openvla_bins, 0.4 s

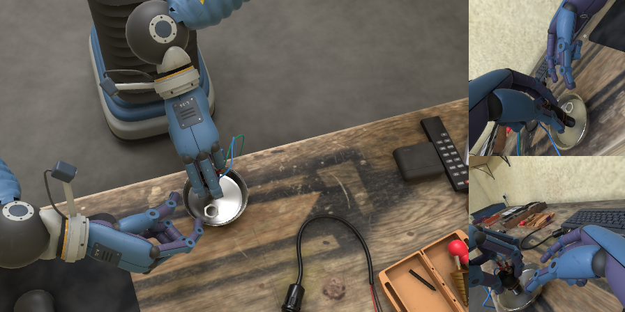R -79 86 722, 62 -33 71, 70 64 -31, 23, tips 16 14 144, 15 70 142, 6 34 81, -9 32 70. L -48 31 755, 20 60 78, -31 -71 63, 28, tips 13 -24 145, 24 -64 142, 5 -69 143, -9 -36 57. Camera 1658, 6 -46 -89

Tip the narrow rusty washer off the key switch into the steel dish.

149 124 149 128 128 127 54 128 128 128 128 128 128 128 128 128 128 128 128 128 128 128 128 128 128 27 128 128 128 128 128 128 128 128 128 128 128 128
